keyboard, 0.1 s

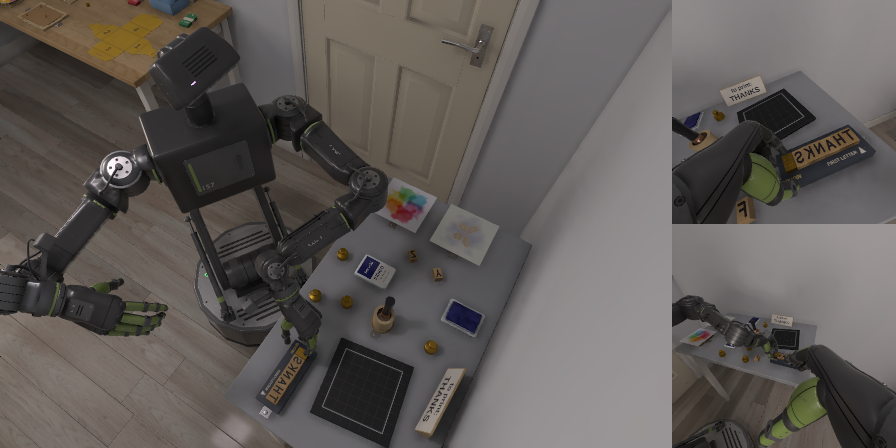R -395 820 354, 32 80 51, 85 0 -53, 96, tips 15 -12 123, 21 106 124, 4 106 125, -13 107 122, -28 104 102. L -98 1059 329, -17 94 -29, -86 0 52, 24, tips 15 -20 125, 15 -74 126, 6 -43 74, -10 -40 65, -22 -39 58. Base. Camera 1113, 0 84 54, 100 0 0

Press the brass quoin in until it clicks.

L> a2 f2 w2 x1
